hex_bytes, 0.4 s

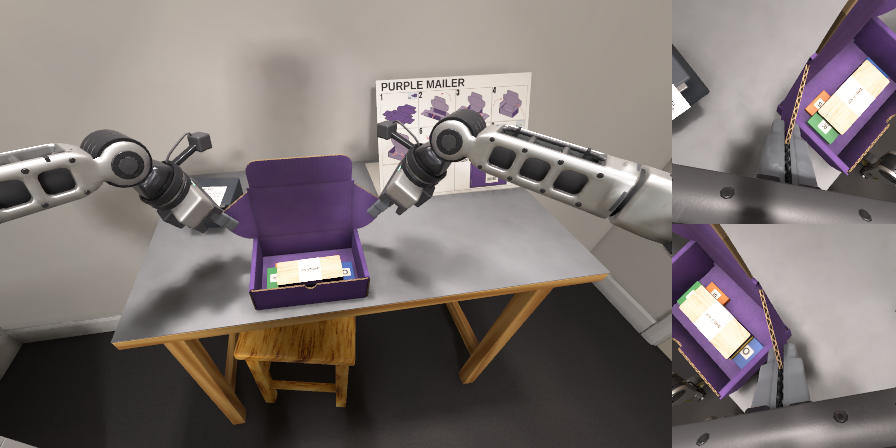R 77 379 443, -45 86 25, 44 -3 90, 2. L -197 379 406, 37 86 36, 66 3 -75, 2. Base. Camera 1300, 0 69 73, 100 0 0

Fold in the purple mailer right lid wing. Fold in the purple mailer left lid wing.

8056D08244DC87ACA9FFA809928827B2386B352FFF800800800
